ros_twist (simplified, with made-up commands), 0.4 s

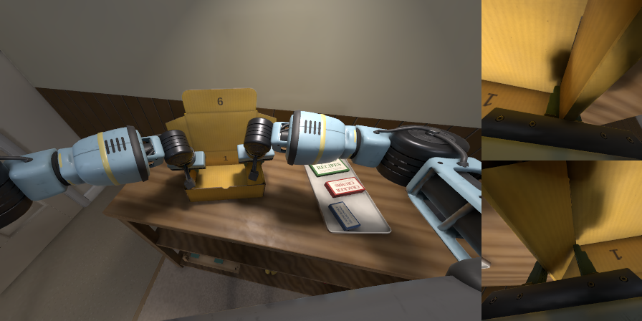R 603 -105 46, 42 -5 -91, 3 100 -5, 45. L 617 117 21, 43 -1 -90, 4 100 1, 9. Base. Head -7 46. Camera 196 -10 482, 69 -8 -72, -12 -99 0

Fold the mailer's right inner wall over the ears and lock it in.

right_twist: {linear: {x: -0.001, y: -0.022, z: -0.039}, angular: {x: -0.02, y: 0.01, z: -0.01}}
right_gripper: {position: 0.028}
left_twist: {linear: {x: 0.000, y: 0.000, z: 0.000}, angular: {x: 0.00, y: 0.00, z: 0.00}}
left_gripper: {position: 0.004}
cmd_vel: {linear: {x: 0.000, y: 0.000}, angular: {z: 0.000}}
head: {pan: 0.00, tilt: 0.00}
